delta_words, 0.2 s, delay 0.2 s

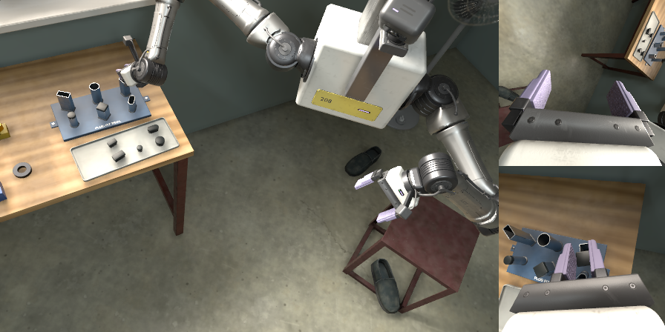R -248 1038 954, -59 63 51, 66 0 76, 23. L 460 857 449, -56 83 -4, -63 -39 67, 94. Camera 1175, 14 85 51, 99 -16 0

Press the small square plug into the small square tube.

R left 4 away 6 cw 1 close 23 L right 0 tipaway 0
